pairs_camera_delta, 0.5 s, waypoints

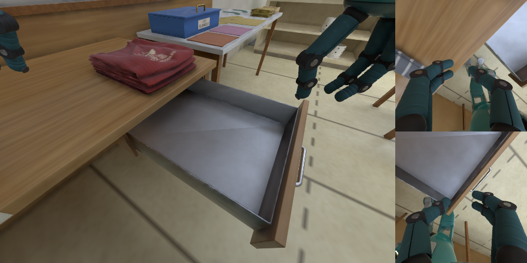R 195 -67 206, -1 67 74, 99 -7 8, 40, tips 0 -29 146, 12 28 147, -12 28 147. L -285 -100 187, 1 67 74, 100 -7 6, 28, tips 0 23 146, 12 -22 147, -12 -22 147. Base. Head -5 48. Camera 1043, 0 -67 -74

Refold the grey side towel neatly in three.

R: position x=+0 y=-1 z=+1 grip=+1 thumb thumb_x=+0 thumb_y=+0 thumb_z=+0 index index_x=+0 index_y=-1 index_z=+0 middle middle_x=+0 middle_y=-1 middle_z=+0 | L: position x=-1 y=+0 z=+0 thumb thumb_x=+0 thumb_y=+0 thumb_z=+0 index index_x=+0 index_y=+0 index_z=+0 middle middle_x=+0 middle_y=+0 middle_z=+0 | base forward=+14 left=+18 turn_left=+7.1
